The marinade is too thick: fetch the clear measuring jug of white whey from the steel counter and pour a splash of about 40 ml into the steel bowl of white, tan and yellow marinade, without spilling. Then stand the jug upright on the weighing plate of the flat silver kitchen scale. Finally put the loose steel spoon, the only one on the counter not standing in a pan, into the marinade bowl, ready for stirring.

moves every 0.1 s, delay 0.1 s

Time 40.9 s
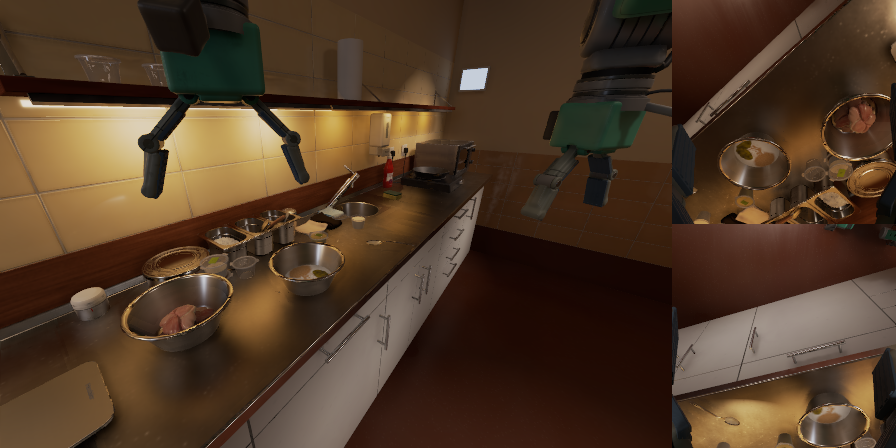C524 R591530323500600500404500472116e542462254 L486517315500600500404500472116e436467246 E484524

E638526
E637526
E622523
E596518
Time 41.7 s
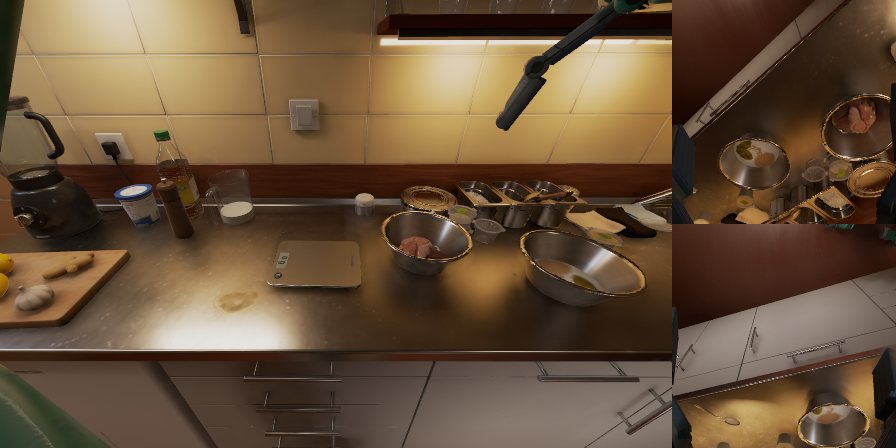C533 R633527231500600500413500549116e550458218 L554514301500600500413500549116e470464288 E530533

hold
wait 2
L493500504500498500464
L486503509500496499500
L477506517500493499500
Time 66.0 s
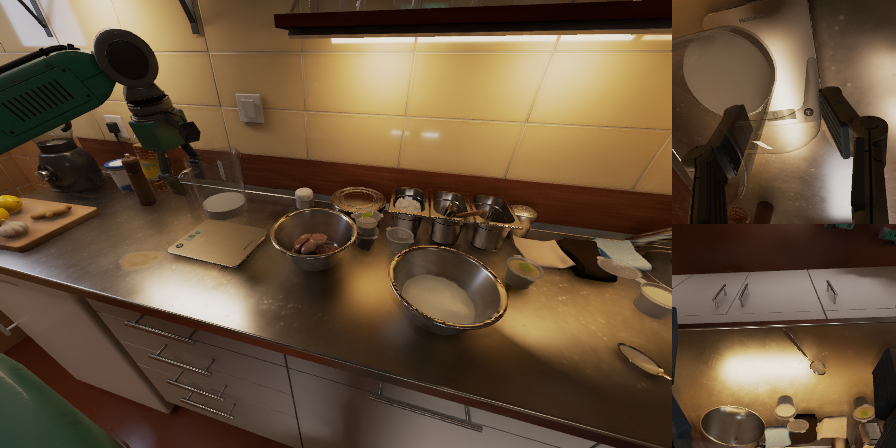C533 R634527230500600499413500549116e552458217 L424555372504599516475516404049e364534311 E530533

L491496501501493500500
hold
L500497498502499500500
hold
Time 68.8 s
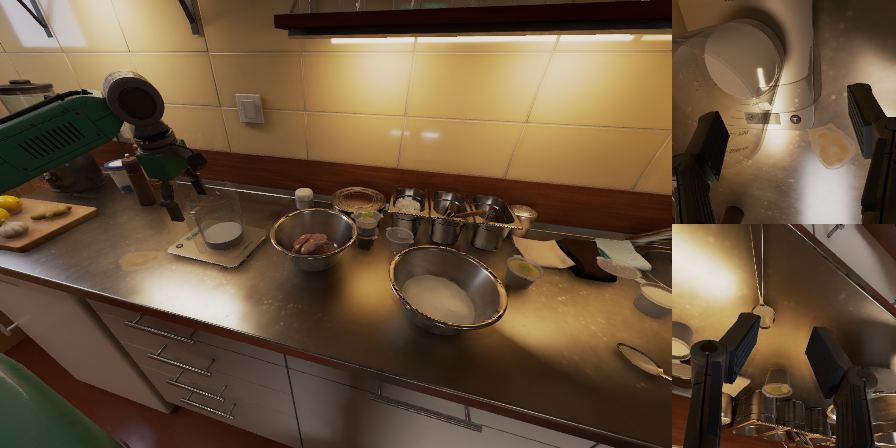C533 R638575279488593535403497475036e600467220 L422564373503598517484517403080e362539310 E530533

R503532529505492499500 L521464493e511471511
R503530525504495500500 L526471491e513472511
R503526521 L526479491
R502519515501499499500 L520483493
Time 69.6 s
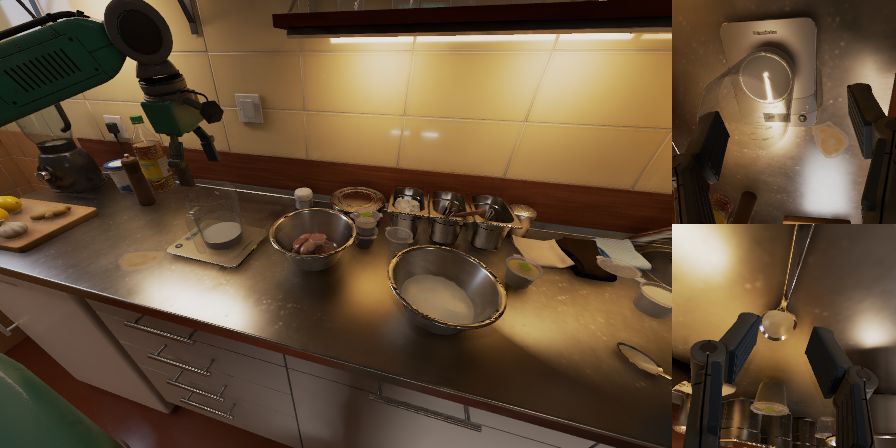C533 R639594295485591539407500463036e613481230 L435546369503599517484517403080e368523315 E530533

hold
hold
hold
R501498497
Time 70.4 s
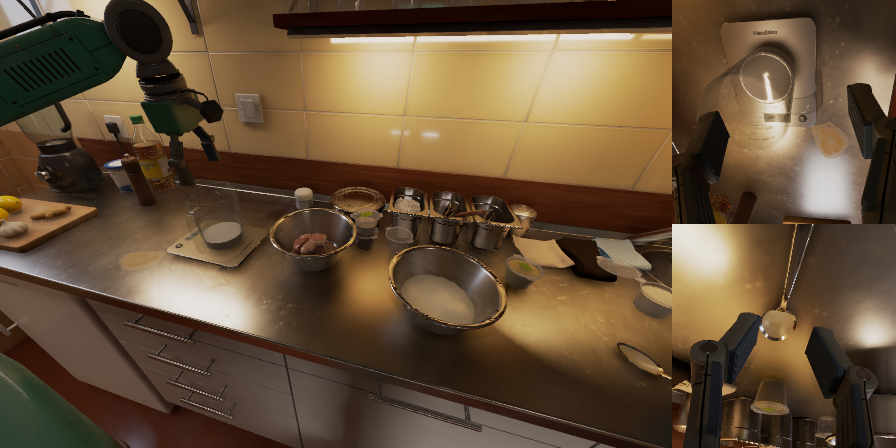C533 R639594295485591539407500463036e613480229 L435547369503599517484517403080e368523315 E530533

R499504501e500505508
R497510504e502509511
R496516507e506513512
R496520508e508516512
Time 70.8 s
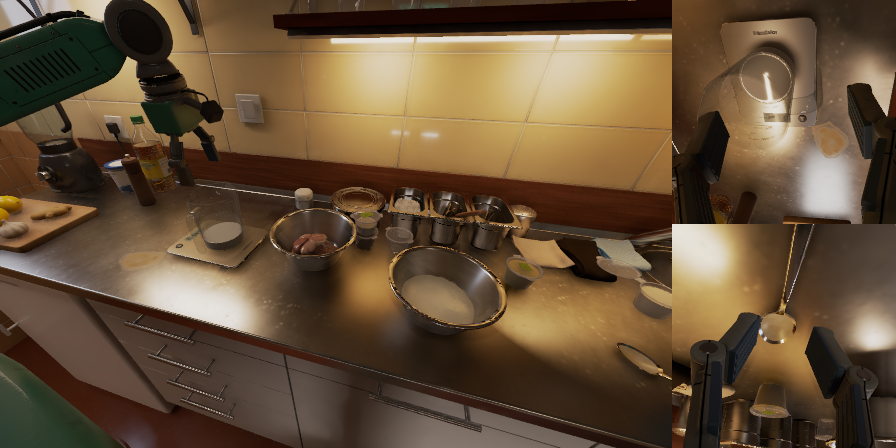C533 R638597296485591539407500463036e614483232 L435547369503599517484517403080e368523315 E530533

R496520506e508516511
R498517504e507515509
R499513503e506513508
R499511501e504510507
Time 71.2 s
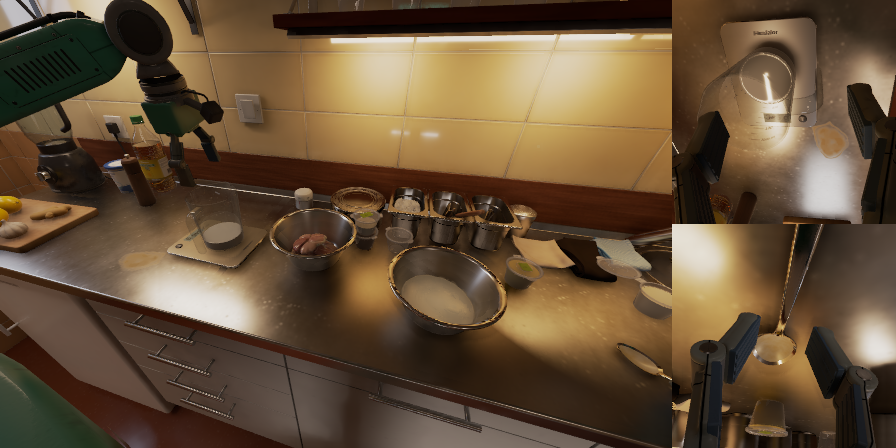C533 R637606299485591539407500463036e617489235 L435547369503599517484517403080e368523315 E530533

R499506500
hold
hold
R500498498500499500465
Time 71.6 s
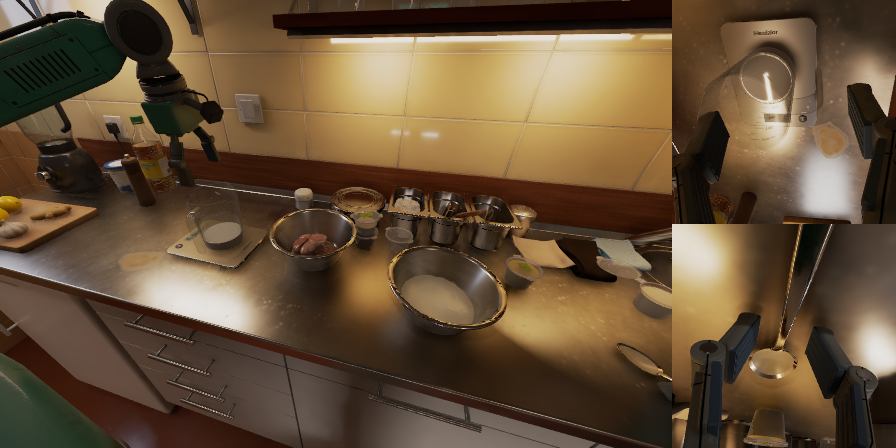C533 R636609300485591539407500463036e618491236 L435547369503599517484517403080e368523315 E530533

hold
hold
hold
hold
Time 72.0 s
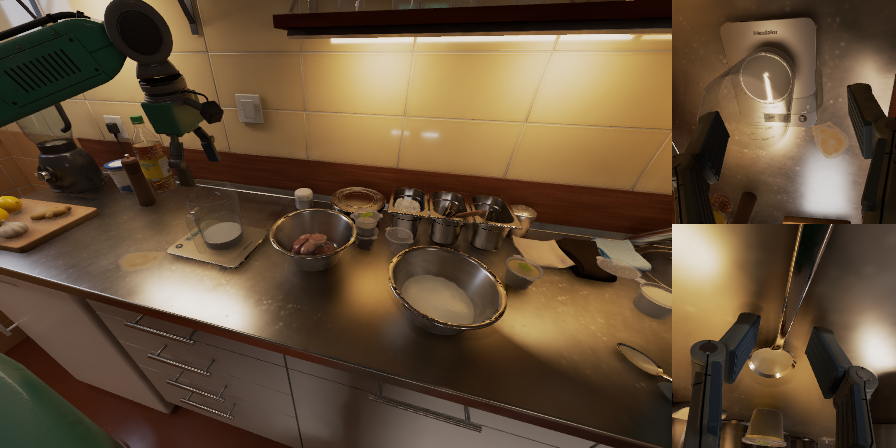C533 R636609300484591539407500463032e618491236 L435547369503599517484517403080e368523315 E530533

hold
hold
hold
hold
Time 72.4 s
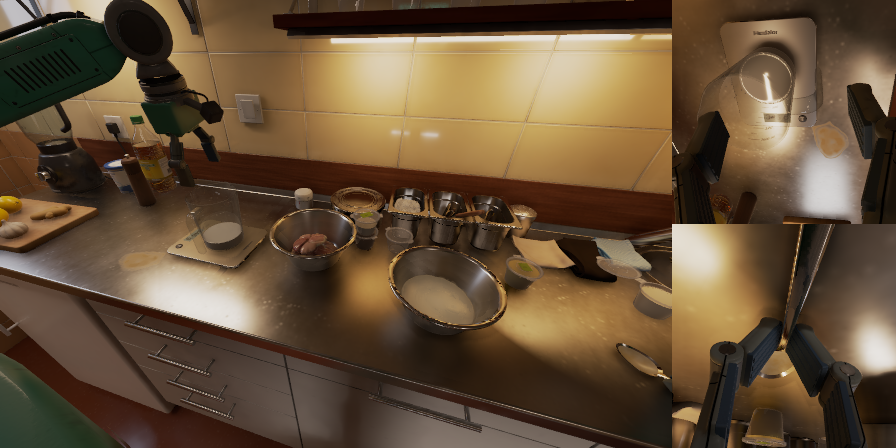C533 R636609300484591539407500463008e618491236 L435547369503599517484517403080e368523315 E530533

R500492499
R501484499
R501473498
R500464498500500500500
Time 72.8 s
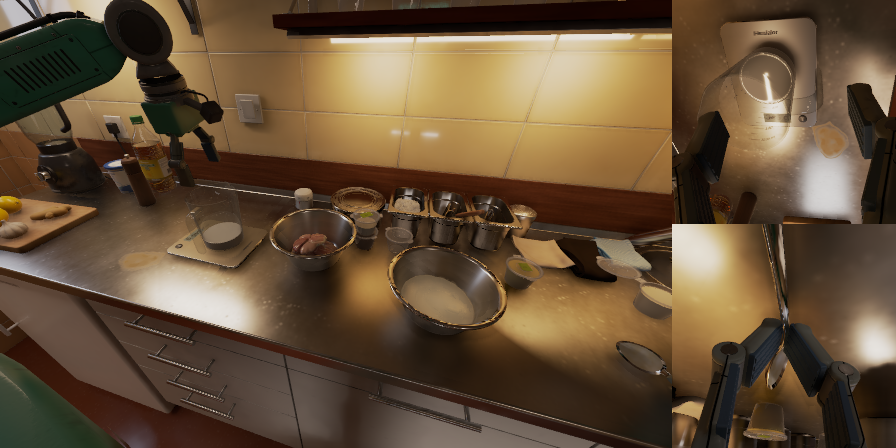C533 R636604300484591539407500463004e615486234 L435547369503599517484517403080e368523315 E530533

R499455499e476476495
R499452499e473477495
R493453503500496499500e472479497
R487457506499492498500e471483501
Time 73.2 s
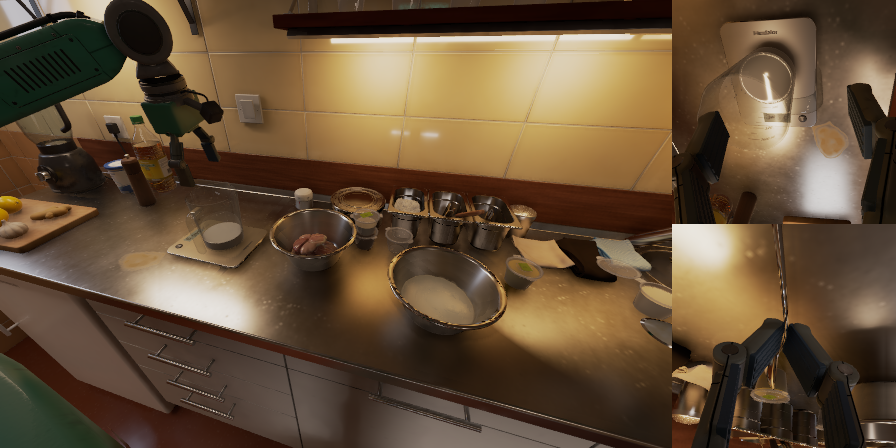C533 R636585300485591539407501462004e604475231 L435547369503599517484517403080e368523315 E530533

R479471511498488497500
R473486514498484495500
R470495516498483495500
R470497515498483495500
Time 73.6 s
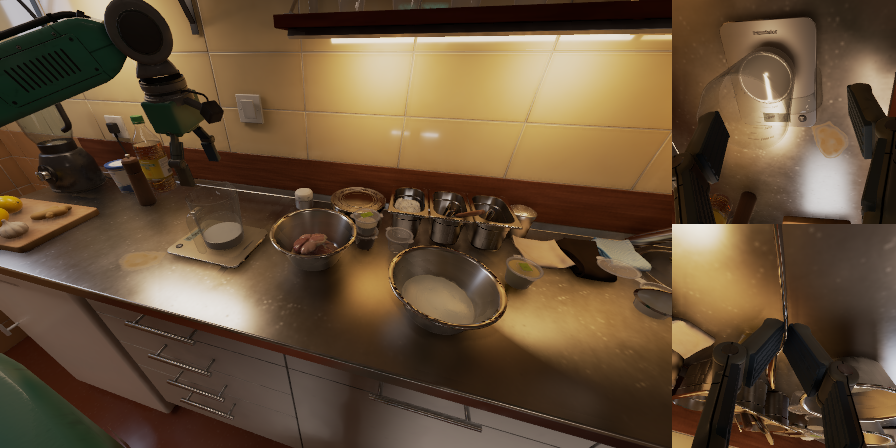C533 R626575306483593533417505444004e594472234 L435547369503599517484517403080e369523315 E530533

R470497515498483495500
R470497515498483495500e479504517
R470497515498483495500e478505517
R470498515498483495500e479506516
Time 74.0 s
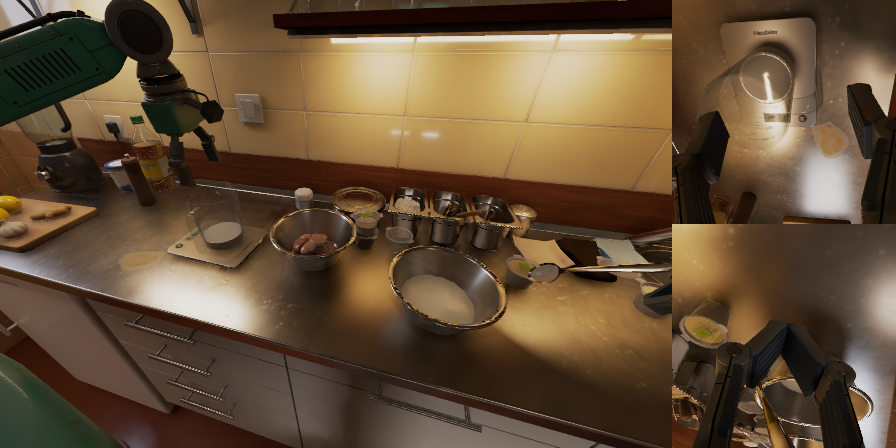C533 R612574313483595525435508425000e585473240 L435547369503599517484517403080e369523315 E530533

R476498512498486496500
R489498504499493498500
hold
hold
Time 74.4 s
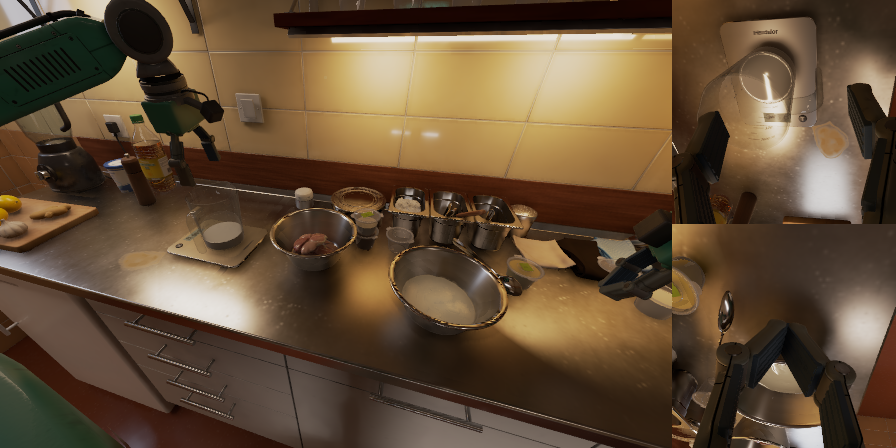C533 R604574317484597520448509415000e581474242 L436547369503599517484517403080e369523314 E530533

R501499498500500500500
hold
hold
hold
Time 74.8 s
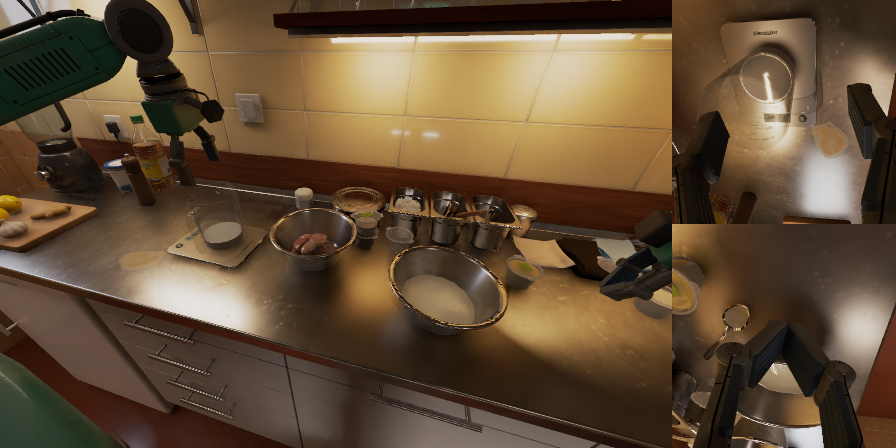C533 R604574317484597520448509415000e580474243 L436547369503599517484517403080e369523315 E530533

hold
R498500505500499500500
R496503513499497500500
R493507523497495501500
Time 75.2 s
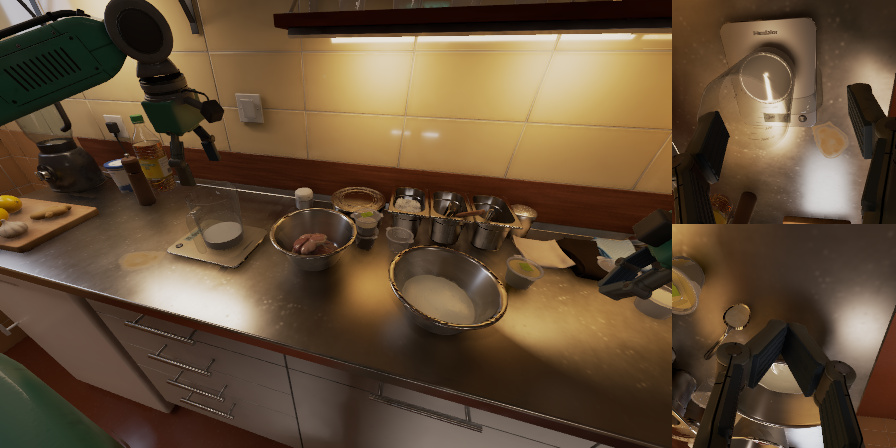C533 R604574319484597519449509414000e580476245 L436546369503599517484517403080e369523315 E530533

R490509532496493501500
R488511538495492501500
R487513540495492501500
R486517537496493501500e507547532
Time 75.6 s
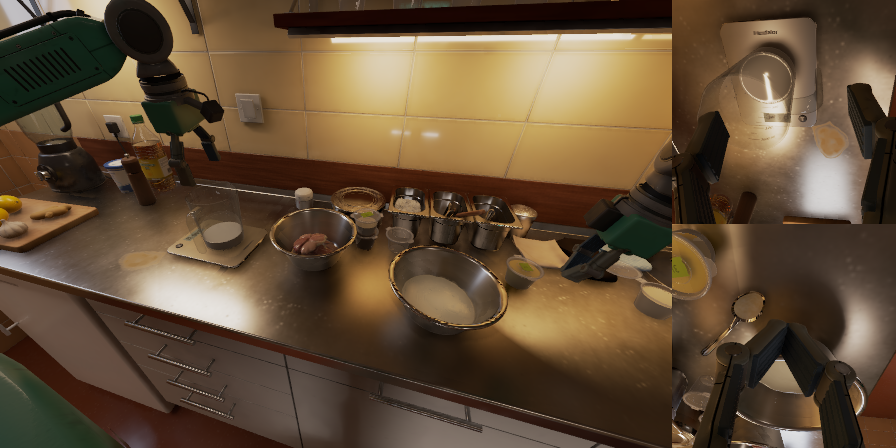C533 R599579334481598510459501409000e581491259 L436547369503599517484517403080e369523315 E530533

R487521531497494500500
R488525522498495500500
R488527513
R489527506500499500500e503525510
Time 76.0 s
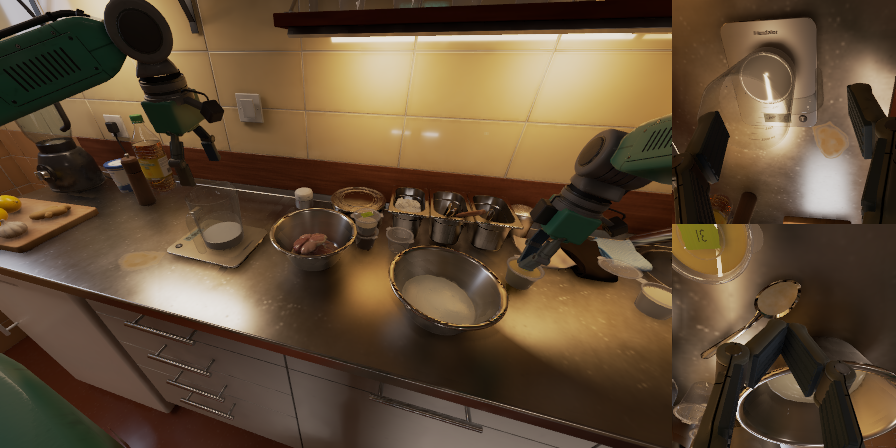C533 R593589346480598503467496406000e582507268 L436547368503599517484517403080e369523314 E530533

R491526501e505520507
R492526500e501518506
R491526499e497518507
R493520499
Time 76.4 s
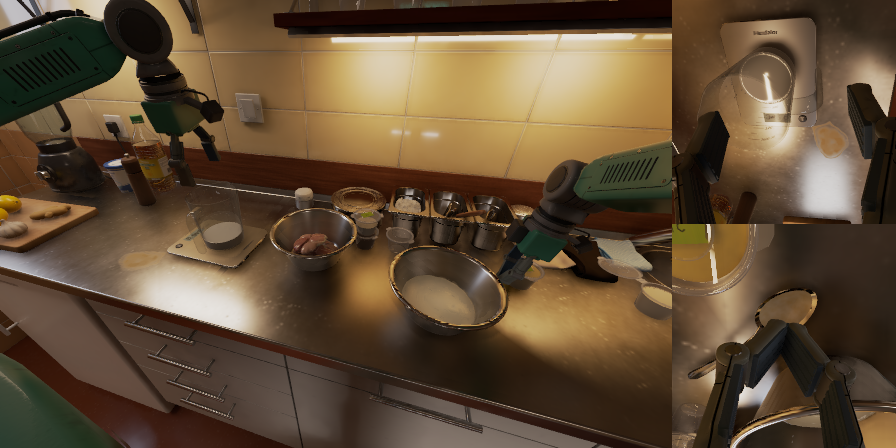C533 R589602348480598503467496406000e583514270 L436547368503599517484517403080e369523314 E530533

R495515499
R498507498
hold
hold
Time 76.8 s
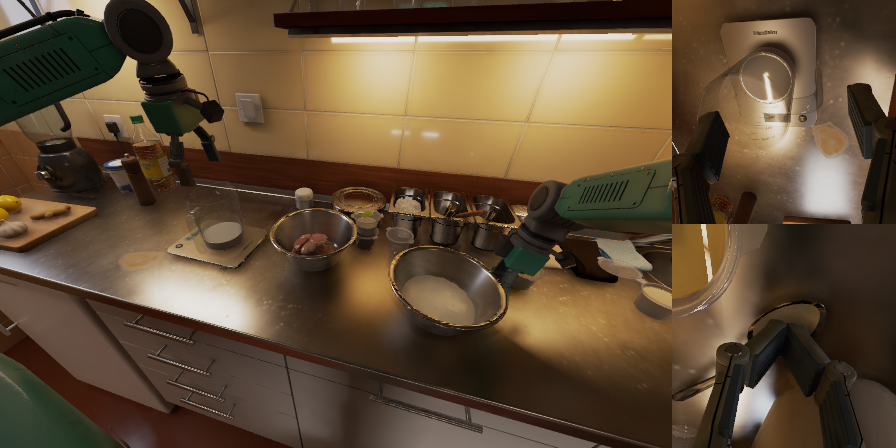C533 R587608348480598503467496406000e582516271 L436547368503599517484517403080e369523314 E530533

R500498498
hold
hold
R500499498
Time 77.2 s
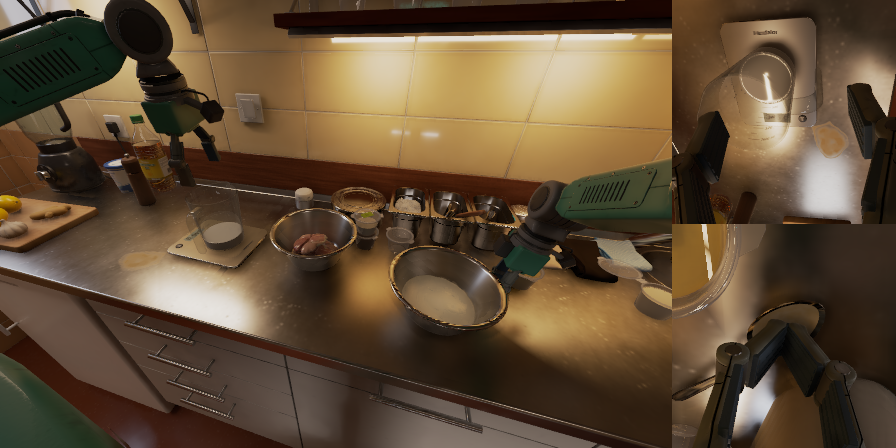C533 R587608348480598503467496406000e582516271 L436547368503599517484517403080e369523314 E530533

R500500498
R500501499
R500501499
R500501498
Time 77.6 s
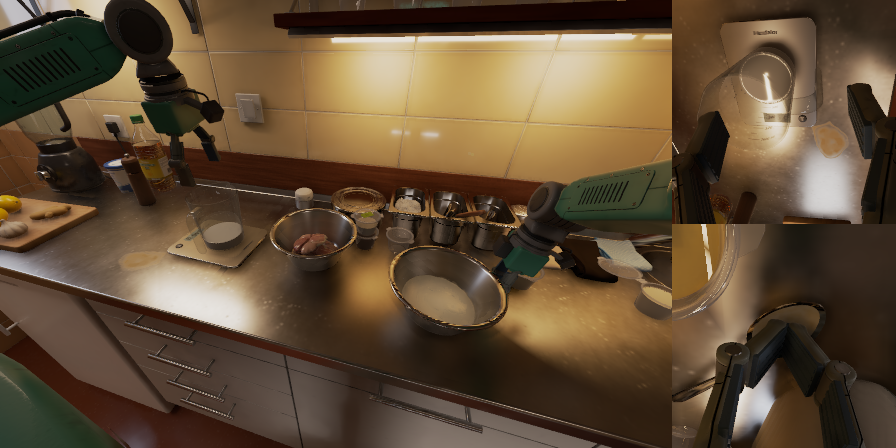C533 R587608348480598503467496406000e582517271 L436547368503599517484517403080e369523314 E530533

R499501498
R501502496
R504502493
R509501487
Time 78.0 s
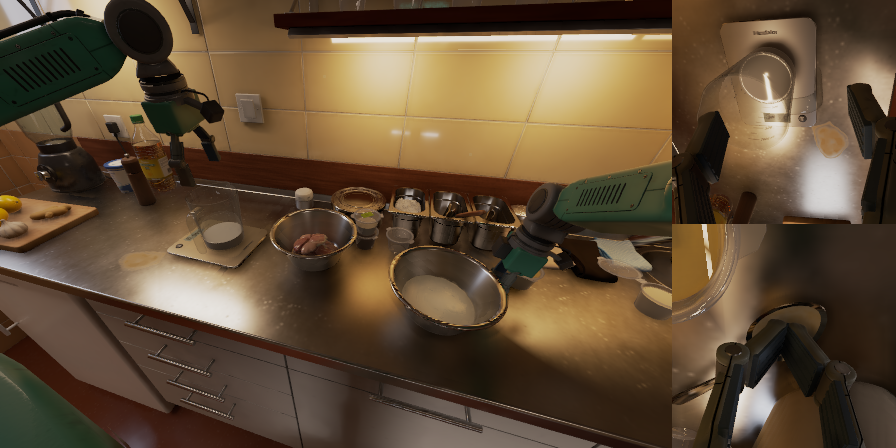C533 R587609348480598504467497406000e583516271 L436547368503599517484517403080e369523314 E530533

R514502482
R518503479
R519504477
R520505476
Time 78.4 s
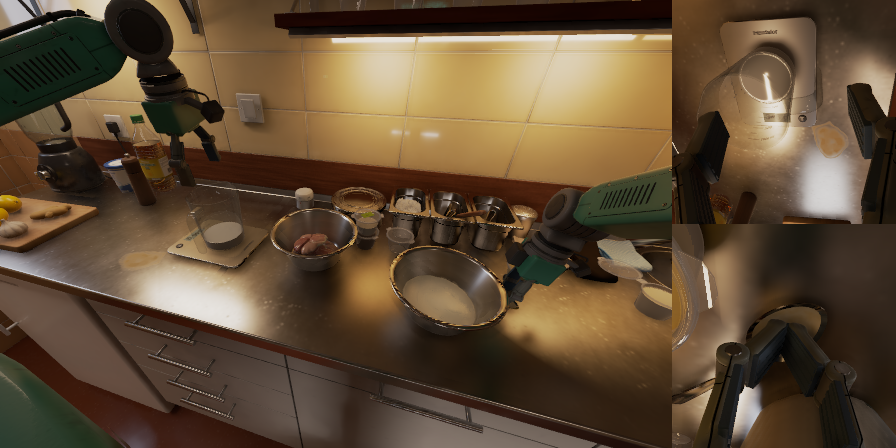C533 R593609342480598504467497406000e588511268 L436547368503599517484517403080e369523315 E530533

R520505475
R520506474
R521506474
R521506474
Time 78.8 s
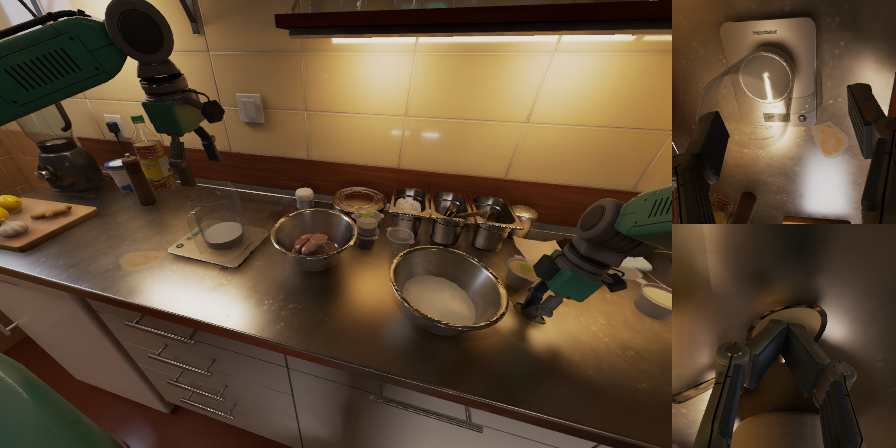C533 R602609333480598504467498406000e594505263 L436547369503599517484517403080e370523315 E530533

R521507474
R521507474
R521507474
R521507474
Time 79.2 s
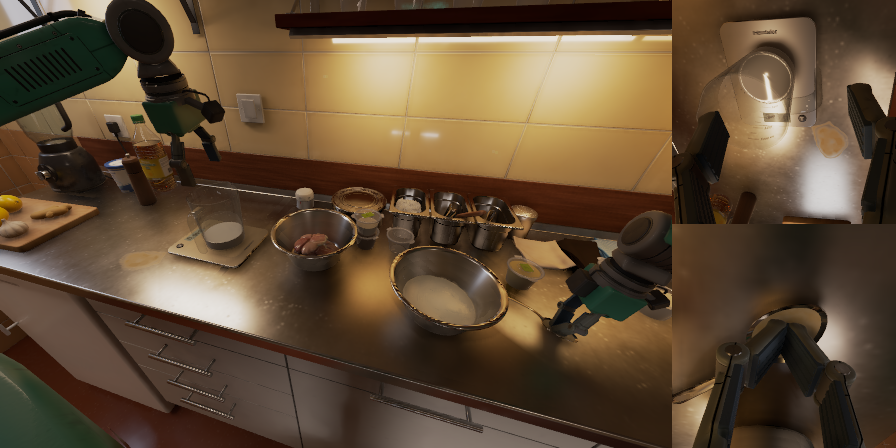C533 R610609323480598505467498406000e601501258 L436547369503599517484517403080e370523315 E530533

R520507476
R516507479
R512507483
R508506488
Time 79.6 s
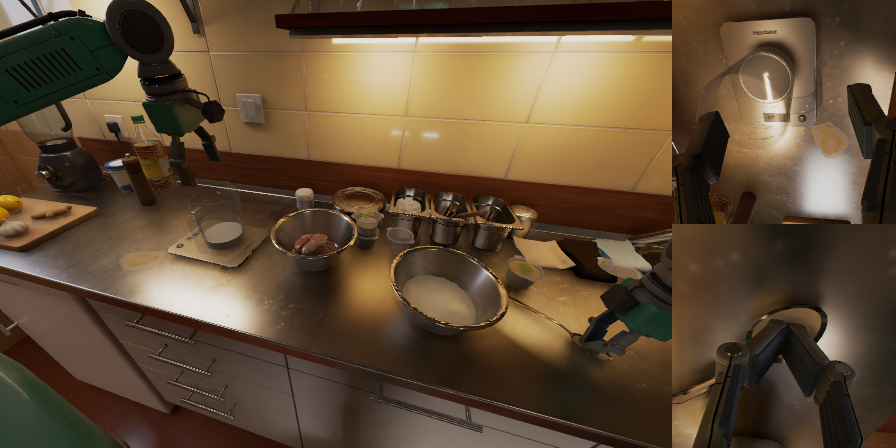C533 R618609316480598505467498406000e606499254 L436547369503599517484517403080e370523315 E530533

hold
hold
hold
R501496498
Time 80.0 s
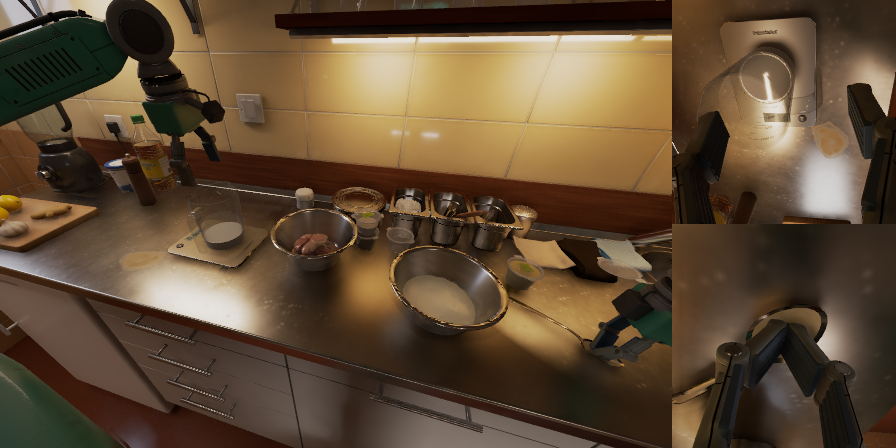C533 R619609314480598504467497405000e606499254 L436547369503599517484517403080e370523315 E530533

R501492497499500500529
R500482498499502499500
R498474500498504497500
R495478504496506494500
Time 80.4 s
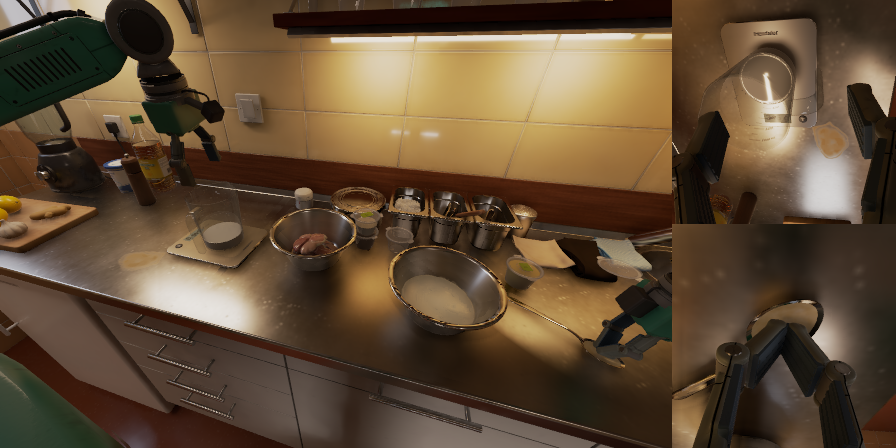C533 R618604314481598503465496406010e602494252 L436547369503599517484517403080e368523315 E530533

R493489507494509492500
R493496509493511491500
R494497508493511491500
R494497507493510491500
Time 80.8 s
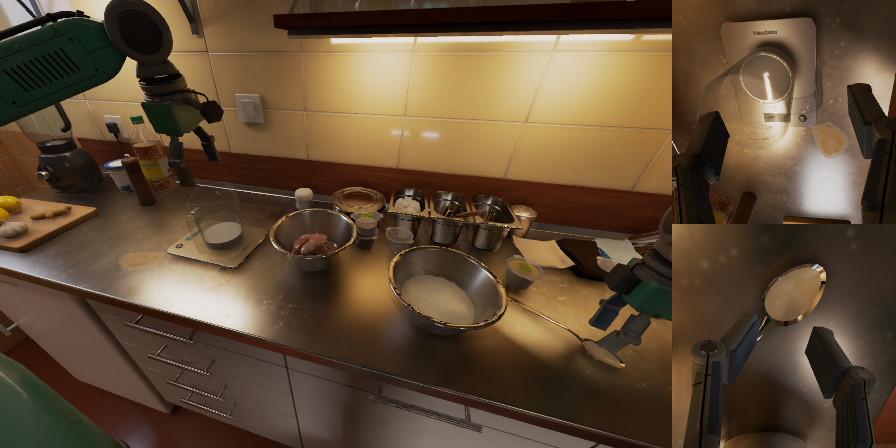C533 R615600318493600496452493413035e588494259 L435547369503599517484517403080e369523314 E530533

R494496507493510491500
R495496507494511490500e479513514
R495496507494511490500e486514512
R494496507493511491500e489517512
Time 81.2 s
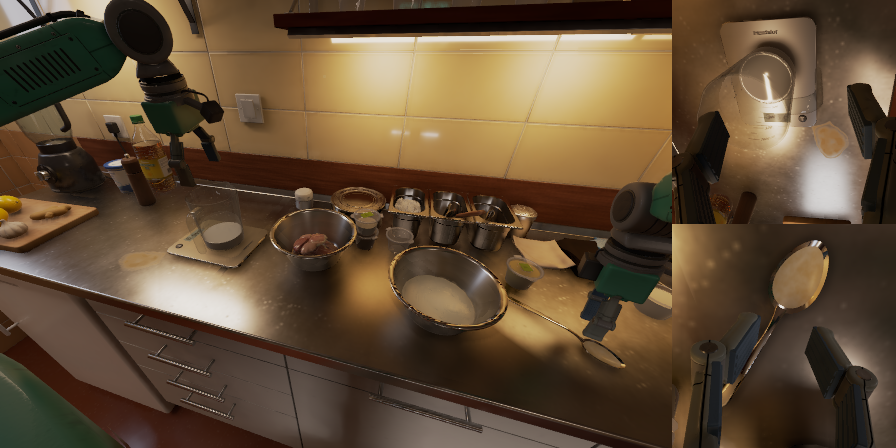C533 R613599321506599486437493422035e579499264 L436547369503599517484517403080e369523314 E530533

R494496507493511491500e490519511
R494496507493510490500e492521511
R494496506493510490500e495523511
R494496506494510491500e497523511
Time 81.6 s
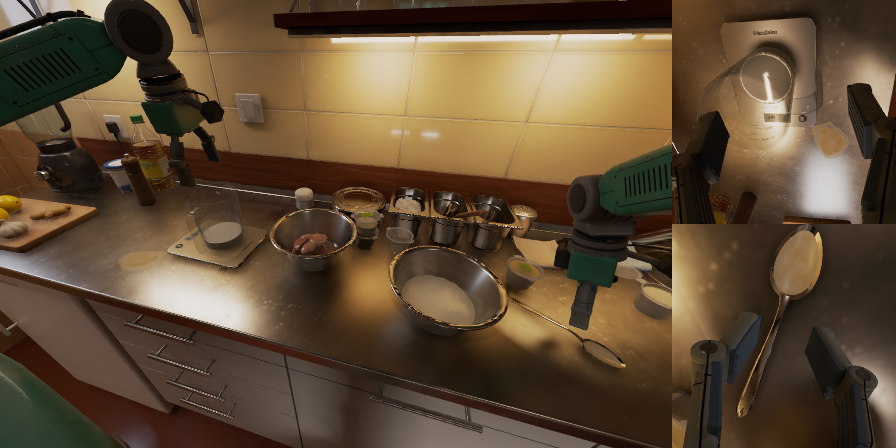C533 R610597325517595474425495434035e576506268 L436547368503599517484517403080e369523314 E530533

R495497505495508493500e500523510
R497498503496506495500e501520507
R498498501498504496500
R499498500499502498500
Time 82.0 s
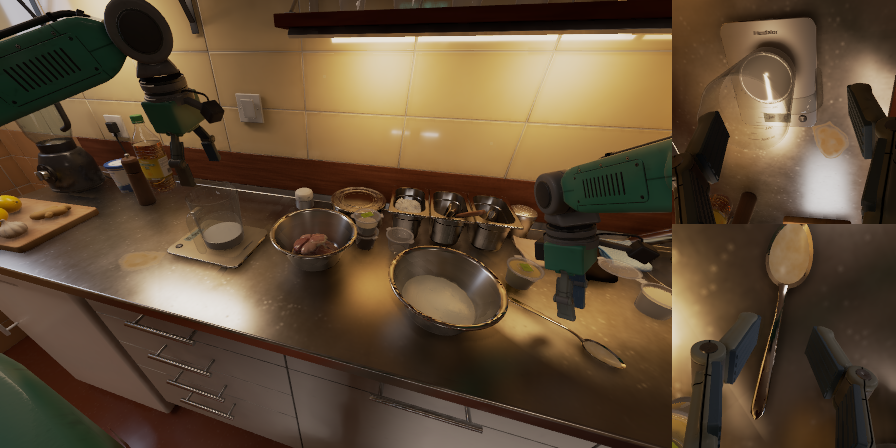C533 R608597327523591465417499444035e575512271 L436547368503599517484517403080e369523314 E530533

hold
hold
hold
R503503496501499500500e506503500
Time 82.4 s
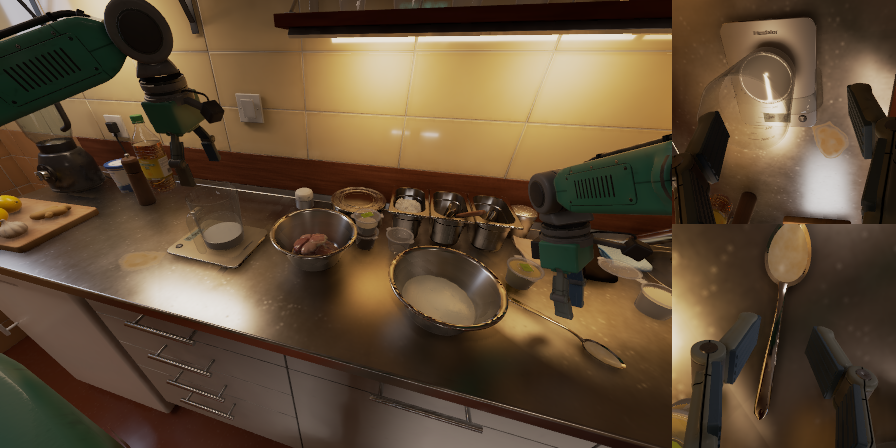C533 R608597328523590464417499444035e575513271 L436547368503599517484517403080e369523314 E530533

R504508494e509503499
R506513492501498500500e510504500
R506516492501498500500e512506500
R505516493e513508500
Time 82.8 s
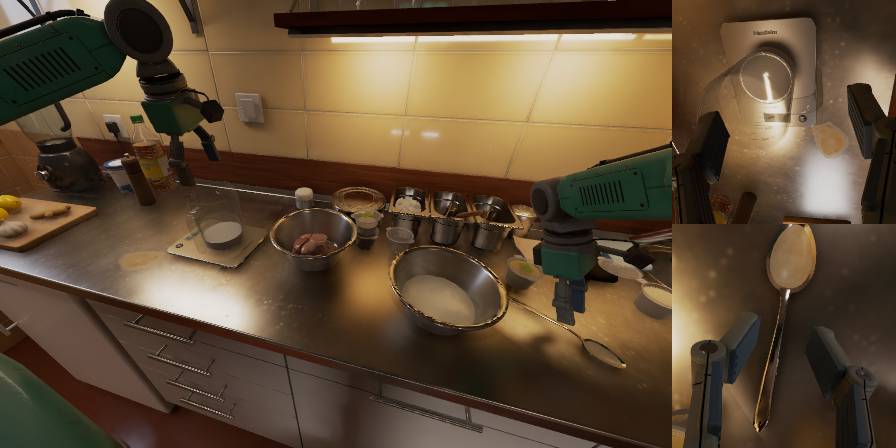C533 R610601326524591465418500443035e580513270 L436547368503599517484517403080e369523314 E530533

R504514494e512510501
R502512495e510510501
R502509496500499500500e506510502
R501504498e503508502
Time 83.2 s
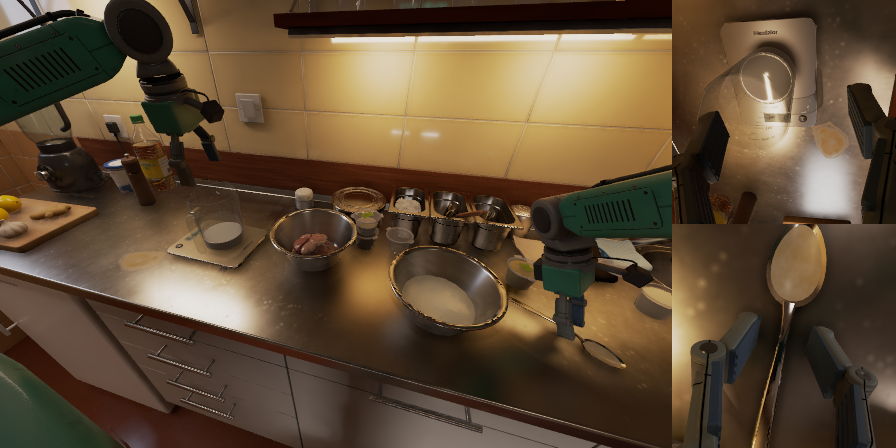C533 R611608324524591466418500442035e584515270 L436547368503599517484517403080e369523314 E530533

R500501498
hold
R500498498500500500465
hold
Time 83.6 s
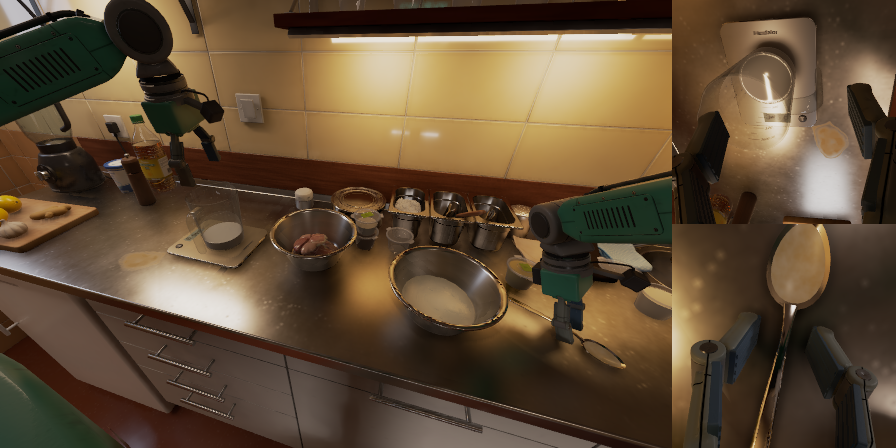C533 R611609324525591466419500442035e585515270 L436547368503599517484517403080e369523314 E530533

hold
hold
hold
hold
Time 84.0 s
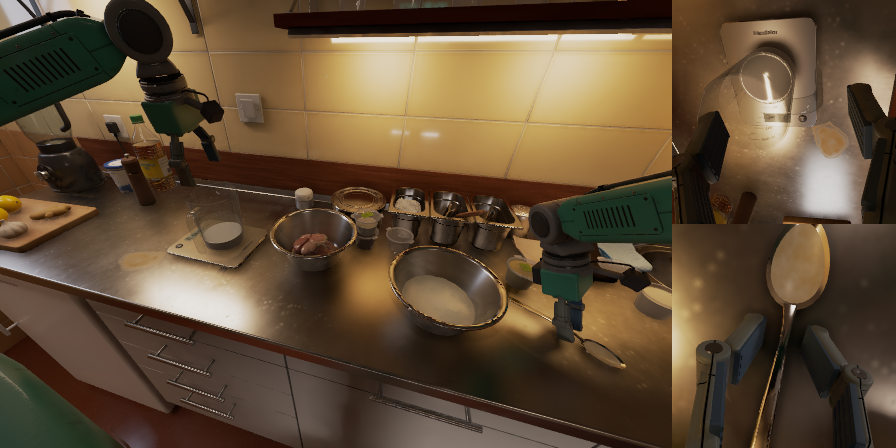C533 R611609324525591466419500442008e585515270 L436547368503599517484517403080e369523314 E530533

hold
hold
hold
R500494498
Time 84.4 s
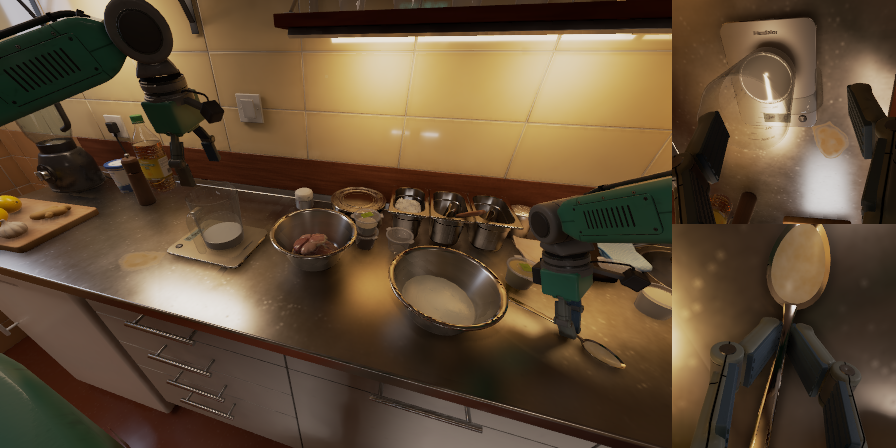C533 R611609324525591466419500442007e585515270 L436547368503599517484517403080e369523314 E530533

R500488498
R501482498
R501478498
R500481498
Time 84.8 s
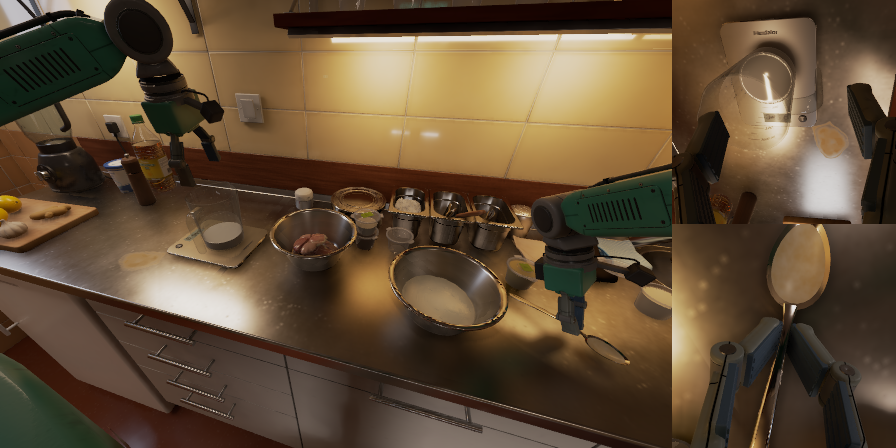C533 R611603324525591466419500441007e584511269 L436547368503599517484517403080e369523314 E530533

R500486498
R501492498
hold
hold
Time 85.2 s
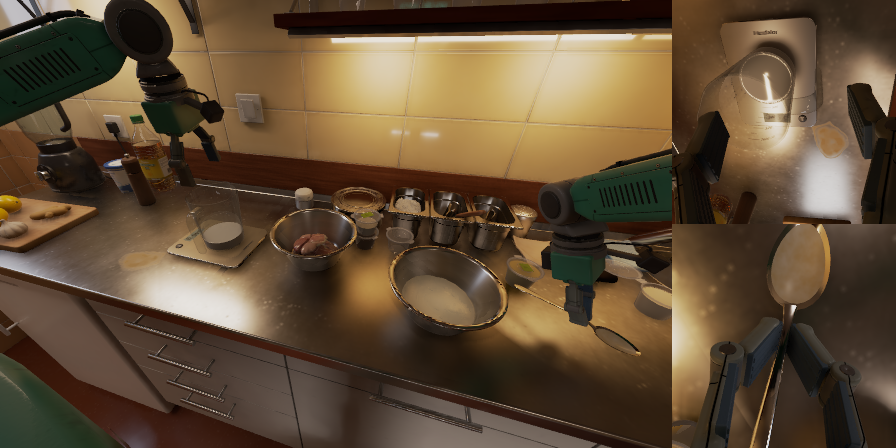C533 R611599324525591466419500442007e584509268 L436547368503599517484517403080e369523314 E530533

hold
R500493498
R500487498
R500479499
